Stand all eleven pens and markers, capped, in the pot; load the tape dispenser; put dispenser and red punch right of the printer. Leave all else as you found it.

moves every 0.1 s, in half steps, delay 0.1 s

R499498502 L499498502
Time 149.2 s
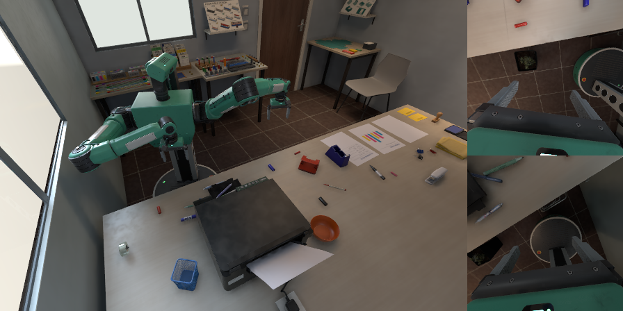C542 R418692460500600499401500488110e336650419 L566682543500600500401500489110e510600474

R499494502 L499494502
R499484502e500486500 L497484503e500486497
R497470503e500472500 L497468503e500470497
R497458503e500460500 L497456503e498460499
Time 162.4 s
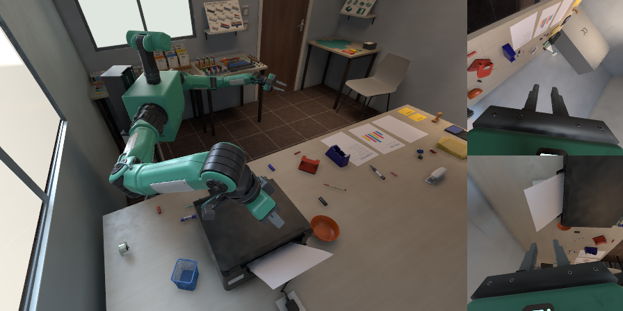C542 R521616318551586502456524587033e422612356 L578651584585521452544423545026e453667653

R429572426506518500500 L391524470532516554500
R428576433504516501500 L381528485535512554500
R426578439504516501500 L375528498537508553500
R423580442506518502500 L366526509537506553500
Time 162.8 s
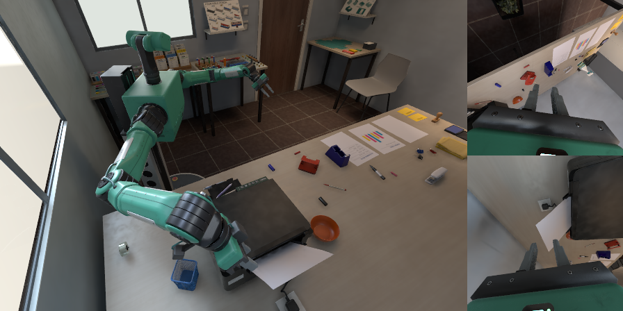C542 R506633301551586499468520592033e410622352 L553658577562564455577440521026e452655658

R422580443506516502500 L362524519536506550500
R422584449506516502500 L363522527538504548500
R421586453506516502500 L363520533538504548500e498458509
R422588459506516502500e451536502 L368516534536504544500e498462506
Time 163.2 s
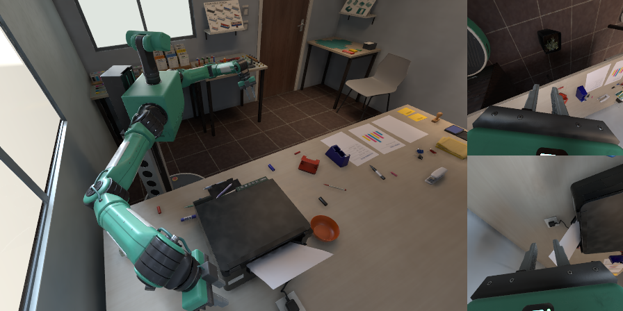C542 R489652289550587497480515597033e397630351 L523665581531592476595470504026e451647661

R422590465507516501500 L378512532534502540500e503478503
R421592472507514501500 L404508526527502533500e504486501
R420594476506514502500 L433502519517502523500e502484501
R421594482505514504500 L464498511508500512500e501486498
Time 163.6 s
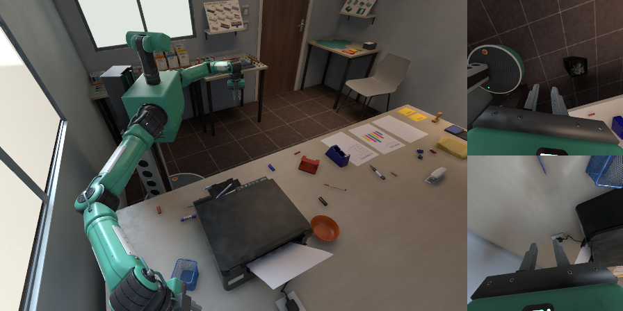C542 R471673281548588496491510599033e386639352 L499669586503600498600497498026e450642663

R420596486506514505500
R418598488507514504500e460528513
R420596489507514504500e465532512 L500498503500500500500
R424592490507514504500e473530513
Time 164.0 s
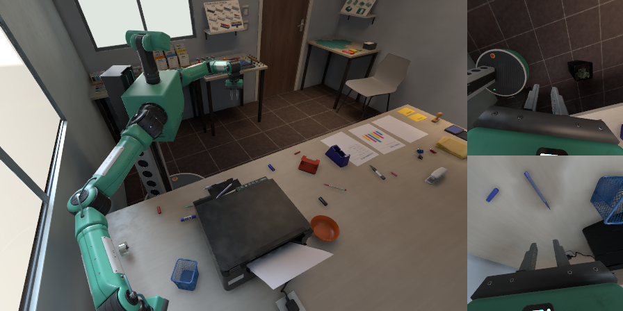C542 R454696277545589495502505600033e375645355 L497669587500600500600500498026e450640663

R426588491506512502500
R440570493504510501500
R456550493503508503500 L499500502
R479522497
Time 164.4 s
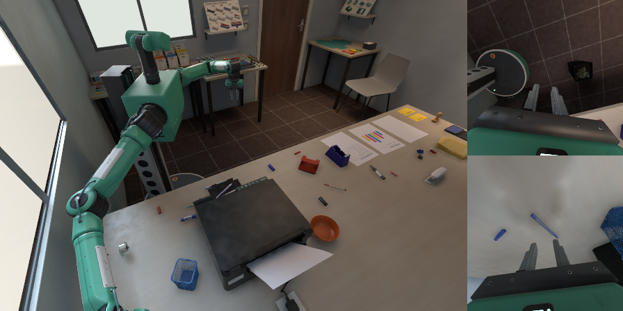C542 R439714275543590495510500599033e370651357 L497669587500600500600500498026e450640663

R492506501
hold
hold
hold
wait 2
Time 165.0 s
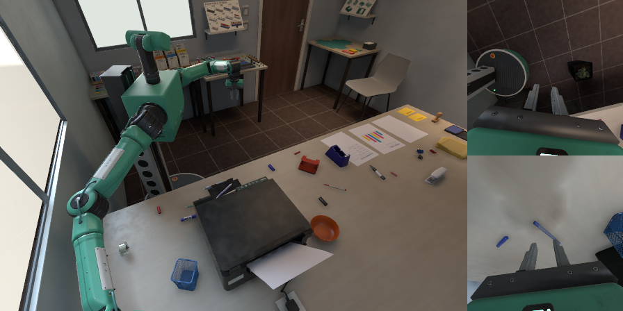C542 R438716275542591495511500599033e370651358 L497669587500600500600500498026e450640663

R500496506 L499500504
L498502506
R499496504
hold
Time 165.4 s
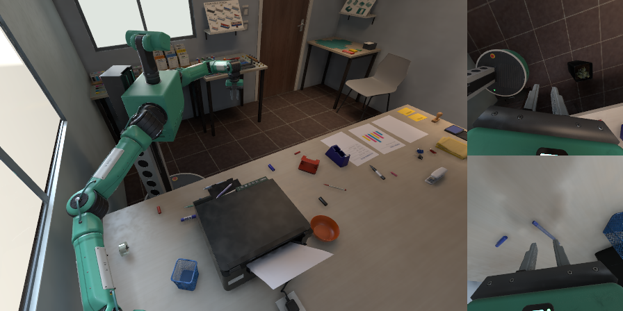C542 R438716275542591495511500599033e369651358 L497669588500600500600500498026e449640663

R499496502 L499498502
hold
R505510504
R512530508
R516538509
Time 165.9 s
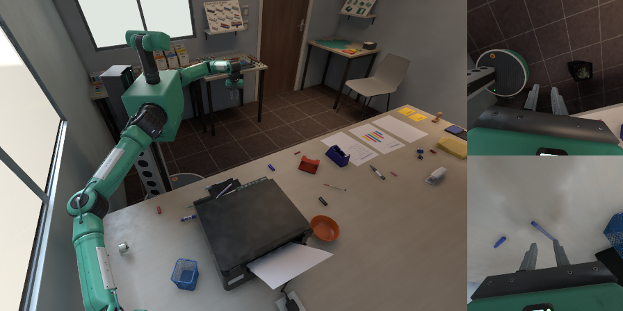C542 R439718276542591495511500599033e370651358 L497669588500600500600500498026e449640663

R515536507
R512526505e514514499
R507518504
R506516502
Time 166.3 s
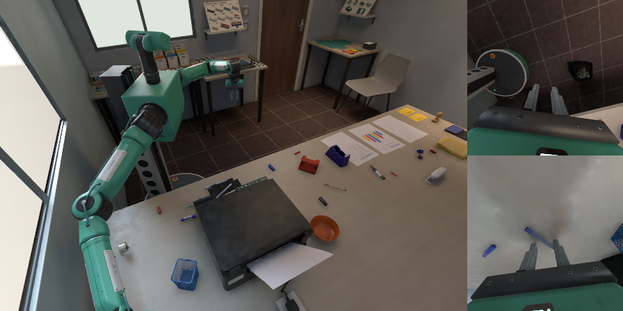C542 R442726277542591496511500599033e373654357 L497669587500600500600500498026e449640663

R507514501
R504506501
R502504501
hold
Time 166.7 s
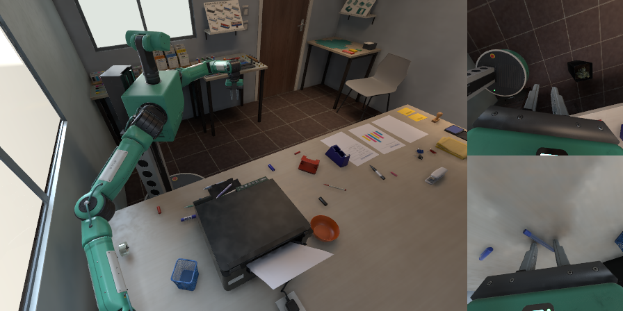C542 R443728277542591495511500599033e375655357 L497669588500600500600500498026e450640663

hold
R502502501501500498467
R502498501
hold
hold
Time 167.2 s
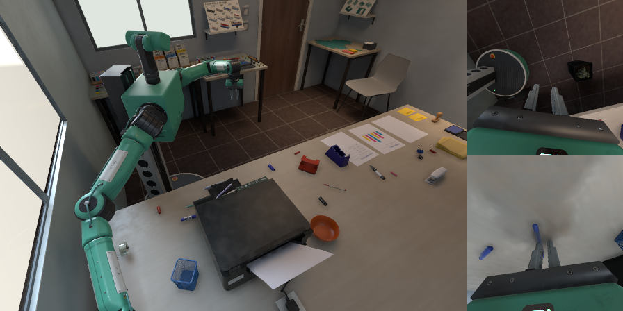C542 R443727277542591496511500599008e375655357 L497669588500600500600500498026e450640663

R500502503500500500500
hold
hold
hold
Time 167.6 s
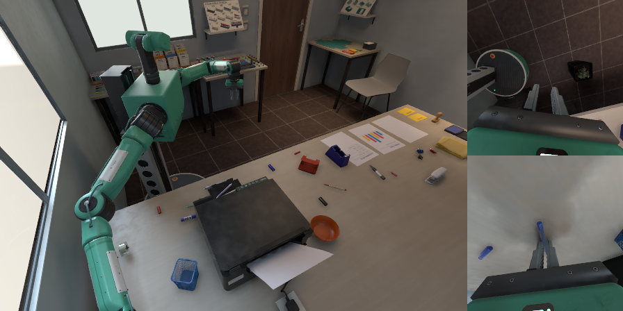C542 R444727277542591495511500599007e375655357 L497669588500600500600500498026e450640663

R497472503
R499440504
R505414515502504501500e470474504
R511398530502510501500e461476506
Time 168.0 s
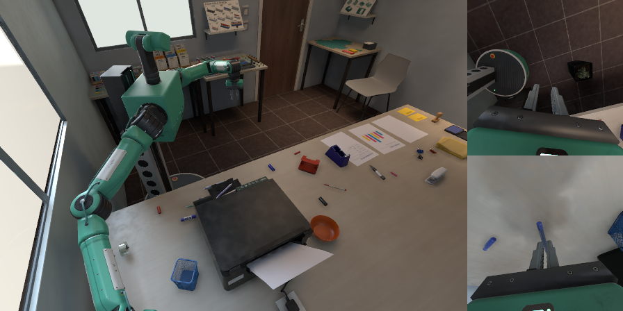C542 R444719277542591495512500599007e373652357 L497669587500600500600500498026e449640663

R519392545503514503500e460480510
R526392559505518504500e465482510
R530392563505522504500e474480506
R527392563505522504500e485482503
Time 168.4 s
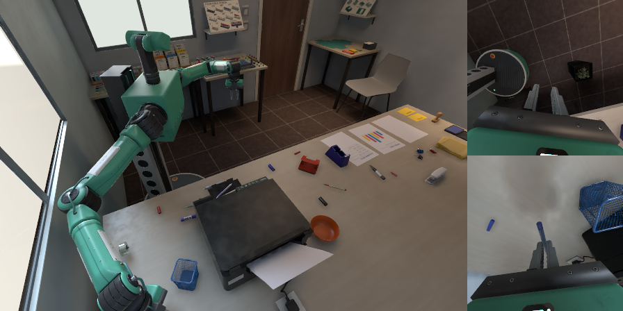C542 R449696288539592492524499597007e364647359 L497669588500600500600500498026e449640663

R529392565505520504500e496482499
R530394566503520505500e503482497
R534400574503522505500e511484494
R536408581505524504500e519482490
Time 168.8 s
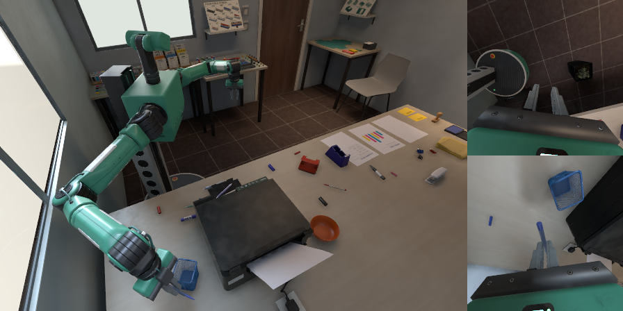C542 R455672302534593487540498592007e361643359 L497669587500600500600500498026e450640663

R542422589503524503500e526484488
R546436597502524504500e529486488
R547452604502522504500e539486486
R553466609502522501500e541484486
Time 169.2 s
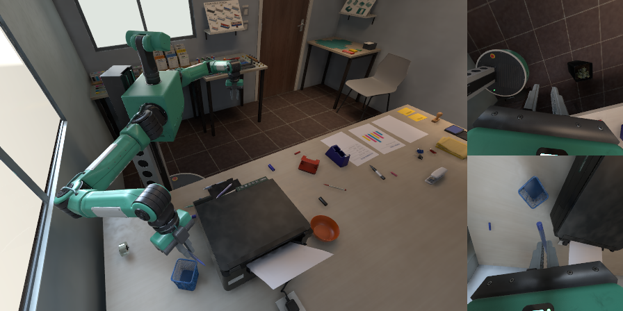C542 R465656322529594482557499582007e366640357 L497669588500600500600500498026e450640663

R554482612502524501500e547482485
R552492614502522501500e556480485
R554496615502522501500e564478484
R555496614502522501500e578478486
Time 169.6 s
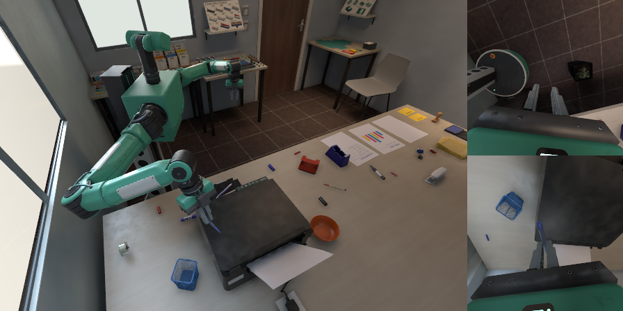C542 R477653347524594477570499571007e376636354 L497669588500600500600500498026e449640663

R555496614500522503500
R552498614500522503500
R554498615502522501500
R554498615500522500500
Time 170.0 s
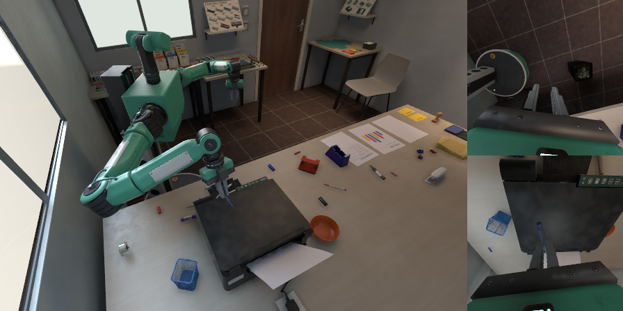C542 R490653372519594473581500558007e395630351 L497669588500600500600500498026e449640663

R552498614499522502500
R552500614500522503500e625464523
R552508614502524501500
R551518610500524500500
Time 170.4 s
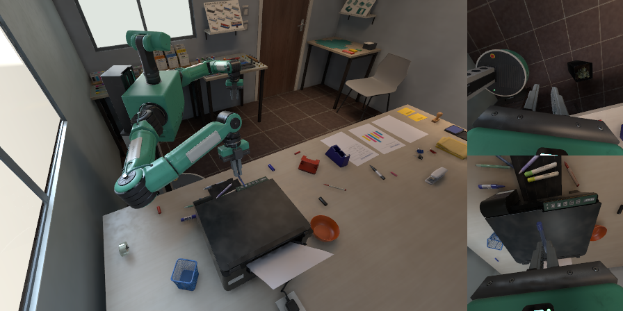C542 R503654400512594469591501541007e429621356 L497669588500600500600500498026e449640663

R550536607497524500500
R547552601497524500500e610488556
R544568593498524499500e596488557
R539578584497524497500e590498561
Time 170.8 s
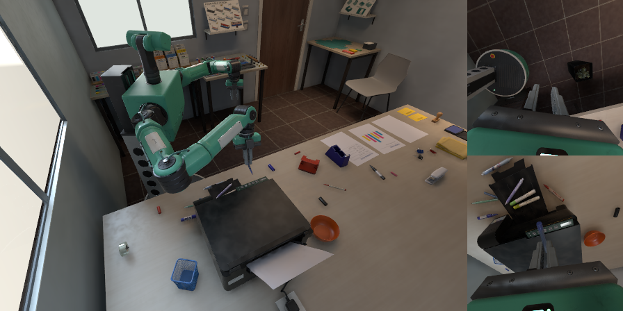C542 R513663420507594466597503526007e448619365 L497669588500600500600500498026e449640663

R532592573497524497500
R529600565497522497500
R527604560496522499500
R528606559496522499500
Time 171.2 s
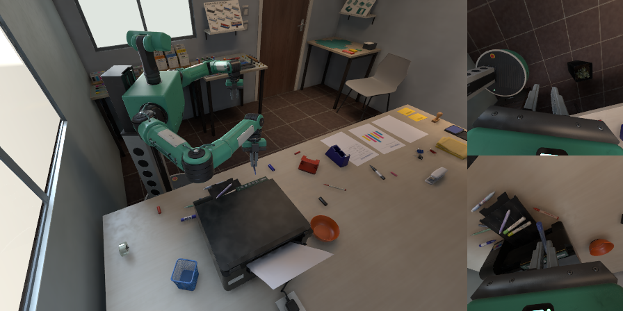C542 R521684436501593462600502508007e466623378 L497669588500600500600500498026e449640663

R527604558497522497500
R525602556497520497500
R522596551497518497500e545546565
R517586541497514497500e536544560
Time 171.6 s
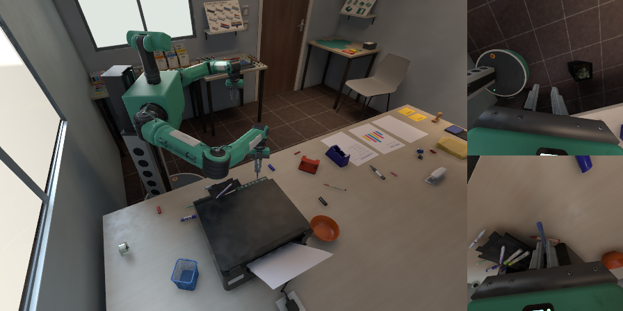C542 R527708449495591459600501492007e480635393 L497669588500600500600500498026e449640663

R510572525498508499500
R505562512498504499500
R500546503
R498530499501500498512
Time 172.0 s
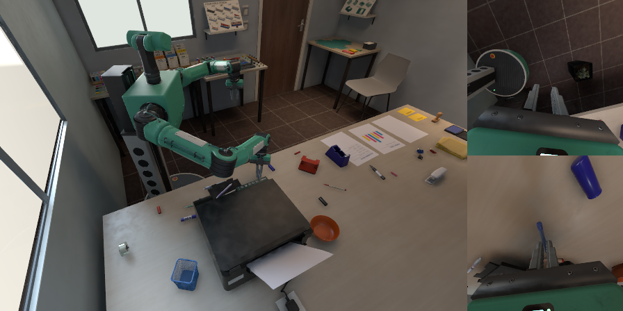C542 R529724454494590458599500486007e485644403 L497669588500600500600500498026e449640663

R498514499
hold
hold
hold
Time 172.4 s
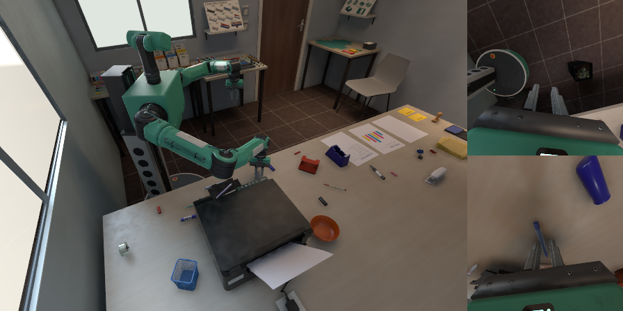C542 R529727454494591458599500486019e485646403 L497669588500600500600500498026e449640663

hold
hold
hold
R497498497
R498500496
